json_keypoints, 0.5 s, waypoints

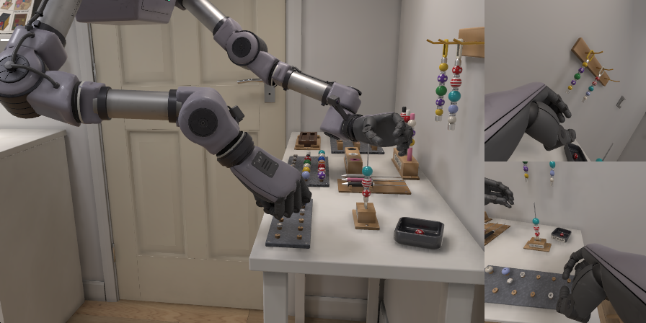R 418 -392 53, 5 43 -90, 97 -25 -7, 4, tips 16 32 108, 22 58 109, 5 44 73, -11 40 65, -27 38 59. L 619 -186 142, 0 -98 -19, -95 6 -29, 21, tips 15 -29 125, 22 -65 126, 5 -65 125, -12 -65 122, -32 -65 109. Base. Camera 481 -1140 338, -17 95 -25, 99 17 -2
{"right": {"points": [412.1, -444.1, 161.4, 406.6, -389.2, 54.1, 429.7, -395.3, 52.5], "thumb": [15.5, 32.1, 107.8], "index": [21.9, 58.4, 108.8], "middle": [5.0, 43.7, 72.9], "ring": [-11.3, 40.2, 64.6], "little": [-27.1, 37.6, 58.7]}, "left": {"points": [619.4, -68.5, 164.8, 599.6, -185.0, 135.6, 638.5, -187.5, 147.6], "thumb": [15.3, -29.0, 124.7], "index": [22.0, -64.8, 125.5], "middle": [5.0, -64.7, 125.4], "ring": [-12.4, -65.1, 121.8], "little": [-31.9, -65.2, 109.3]}, "base": [0.0, 0.0, 0.000]}

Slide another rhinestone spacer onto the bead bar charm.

{"right": {"points": [402.7, -446.0, 143.6, 396.7, -390.7, 36.6, 420.0, -396.6, 35.0], "thumb": [15.4, 33.1, 107.8], "index": [22.0, 60.4, 109.1], "middle": [5.0, 43.8, 74.6], "ring": [-11.3, 40.1, 66.5], "little": [-27.0, 37.6, 59.9]}, "left": {"points": [619.7, -68.4, 165.0, 600.1, -184.9, 135.9, 638.7, -187.3, 147.7], "thumb": [15.3, -29.9, 124.2], "index": [22.0, -64.7, 125.1], "middle": [5.0, -64.8, 125.4], "ring": [-12.6, -65.1, 121.8], "little": [-31.8, -65.5, 109.3]}, "base": [0.0, -0.1, 0.000]}
